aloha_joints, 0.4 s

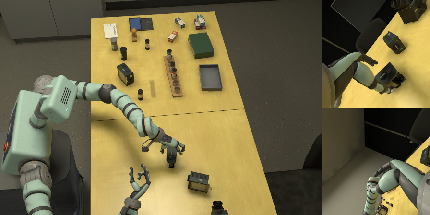R joints 42 102 -19 104 -116 -60 0, 571 -281 1002, -22 85 48, 97 24 2, 18, tips 13 18 105, 13 61 106, 6 36 62. L joints 124 16 -63 53 77 -88 79, 732 -130 838, 13 -2 -99, -97 20 -13, 73, tips 13 4 104, 17 -79 107, 4 -83 105. Torso joints 29. Camera 565 -933 2258, 8 59 -80, 99 -11 2
[2.166, 0.276, -1.101, 0.921, 1.350, -1.541, 1.379, 0.90, 0.013, 0.004, 0.104, 0.017, -0.079, 0.107, 0.004, -0.083, 0.105, 0.727, 1.779, -0.325, 1.820, -2.029, -1.047, -0.004, 0.22, 0.013, 0.018, 0.105, 0.013, 0.061, 0.106, 0.006, 0.036, 0.062, 0.029]

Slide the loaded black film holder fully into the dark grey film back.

[2.158, 0.288, -1.102, 0.942, 1.347, -1.541, 1.388, 0.91, 0.013, 0.004, 0.104, 0.018, -0.083, 0.105, 0.004, -0.083, 0.105, 0.729, 1.777, -0.326, 1.819, -2.031, -1.046, -0.003, 0.22, 0.013, 0.017, 0.105, 0.013, 0.061, 0.106, 0.006, 0.036, 0.062, 0.029]
